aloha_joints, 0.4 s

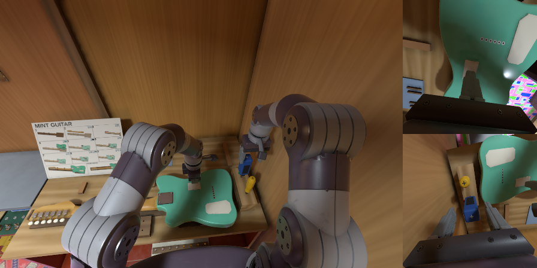R joints 9 9 24 97 0 49 -9, 431 -251 254, 1 0 -100, 0 100 0, 66. L joints -29 34 23 87 1 36 118, 435 -21 122, 0 0 -100, -100 1 0, 0. Torso joints 730. Base. Camera 24 -10 810, 71 -7 -70, -10 -99 0
[-0.508, 0.588, 0.402, 1.516, 0.010, 0.634, 2.064, 0.00, 0.164, 0.155, 0.423, 1.684, 0.002, 0.863, -0.163, 0.70, 0.730, 0.000, 0.000, 0.000]

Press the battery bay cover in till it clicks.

[-0.526, 0.318, 0.516, 1.779, -0.262, 0.383, 2.213, 0.74, 0.164, 0.156, 0.423, 1.684, 0.003, 0.865, -0.164, 0.75, 0.730, 0.000, 0.000, 0.000]
